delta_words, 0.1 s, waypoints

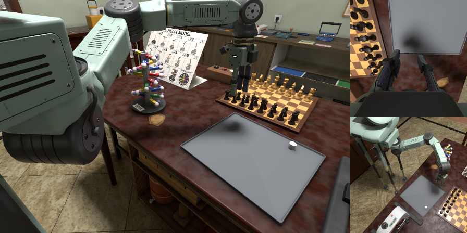R 232 299 629, 6 100 -7, -75 0 -66, 42. Base. Camera 461, 0 56 83, 100 -1 0

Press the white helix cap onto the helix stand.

R right 70 down 30 near 54 tipaway 1 B500500500
